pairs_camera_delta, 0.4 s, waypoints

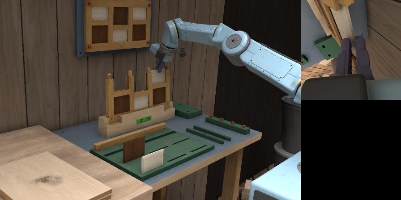R 39 -135 1542, -32 79 52, -63 -59 50, 7. Base. Camera 511, 5 -96 -28

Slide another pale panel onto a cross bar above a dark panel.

position x=+0 y=+3 z=+2 rotation rx=+0.0 ry=+0.2 rz=-0.3 grip=-7 | base forward=+0 left=+0 turn_left=+0.0
